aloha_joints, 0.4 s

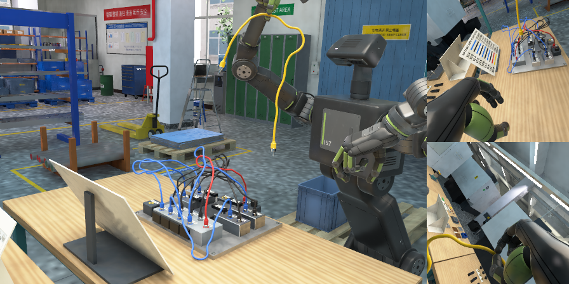R joints 121 15 -45 75 81 -79 11, 445 33 710, 50 35 -79, 41 72 57, 0, tips 18 36 107, 19 51 108, 7 45 63, -10 43 56, -22 42 51. L joints 79 76 -49 94 118 -93 -19, 404 355 351, -18 -16 -97, -65 76 0, 34, tips 15 -23 124, 24 -71 125, 6 -71 125, -10 -41 66, -21 -39 60. Torso joints 455. Base. Camera 1091 926 612, -47 -85 -23, -88 48 3
[1.383, 1.326, -0.848, 1.643, 2.062, -1.618, -0.332, 0.35, 0.015, -0.023, 0.124, 0.024, -0.071, 0.125, 0.006, -0.071, 0.125, -0.010, -0.041, 0.066, -0.021, -0.039, 0.060, 2.120, 0.268, -0.777, 1.317, 1.415, -1.383, 0.190, 0.00, 0.018, 0.036, 0.107, 0.019, 0.051, 0.108, 0.007, 0.045, 0.063, -0.010, 0.043, 0.056, -0.022, 0.042, 0.051, 0.455, 0.000, 0.000, 0.000]

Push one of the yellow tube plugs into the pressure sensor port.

[1.383, 1.324, -0.848, 1.650, 2.062, -1.615, -0.323, 0.35, 0.015, -0.023, 0.124, 0.024, -0.071, 0.125, 0.006, -0.071, 0.125, -0.010, -0.041, 0.066, -0.021, -0.039, 0.060, 2.118, 0.275, -0.774, 1.322, 1.418, -1.385, 0.189, 0.00, 0.018, 0.043, 0.103, 0.020, 0.044, 0.104, 0.007, 0.045, 0.063, -0.010, 0.043, 0.056, -0.021, 0.041, 0.051, 0.455, -0.004, -0.046, 0.030]
